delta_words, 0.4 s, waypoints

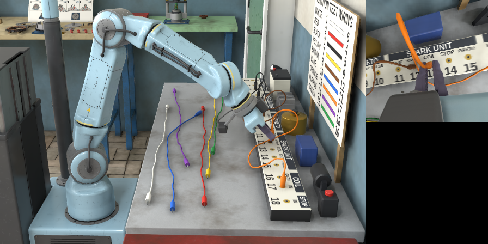R 223 520 1188, 66 75 -4, -6 -1 -100, 10. Base. Camera 597, 0 38 93, 100 1 0

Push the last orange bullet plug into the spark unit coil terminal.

R right 2 down 14 away 1 tipleft 1 close 10 B500499500
